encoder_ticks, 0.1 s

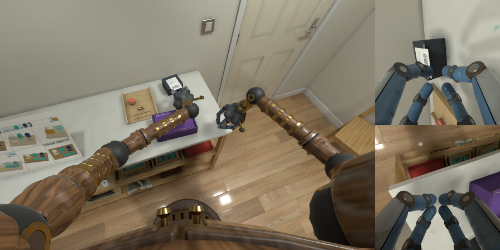R joints 72 49 -99 100 67 -76 -19, 604 -247 76, 4 40 -92, 66 67 32, 13, tips 0 -16 179, 17 0 179, 0 16 179, -16 0 179. L joints 12 36 -76 72 -25 -69 130, 845 -7 90, 84 21 -50, -18 -76 -62, 32, tips 0 26 179, 26 0 179, 0 -26 179, -25 0 179. Torso joints 550. Base. Camera 105 -8 920, 52 -4 -85, -8 -100 0
2872,2603,917,3186,2809,1187,1831,13,0,-16,179,17,0,179,0,16,179,-16,0,179,2186,2462,1184,2864,1760,1262,3526,32,0,26,179,26,0,179,0,-26,179,-25,0,179,550,0,0,2048

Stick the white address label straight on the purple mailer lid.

2801,2608,1004,3069,2946,1170,1711,13,0,-16,179,17,0,179,0,16,179,-17,0,179,2084,2499,1244,2753,1774,1235,3596,32,0,26,179,26,0,179,0,-26,179,-26,0,179,550,0,0,2048
